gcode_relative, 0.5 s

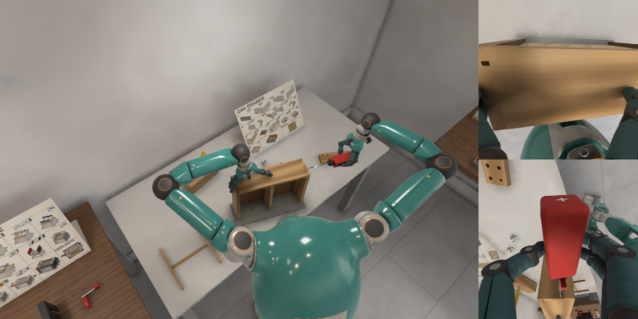R 439 -294 276, -4 25 -97, -98 -19 -1, 35, tips 0 -22 142, 12 30 147, -12 29 147. L 376 140 264, 4 -19 -98, 14 -97 19, 126, tips 0 92 134, 12 -92 135, -12 -92 135. Base. Camera -337 269 1403, 60 -7 -80, -13 -99 -2

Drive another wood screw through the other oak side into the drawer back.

T1 G91 G1 X-0.3 Y5.0 Z-0.3 A0.0 B0.0 C0.0 S19.7
T2 M100 (index) 0.0 1.1 -0.3
T2 M100 (middle) 0.0 1.6 1.5
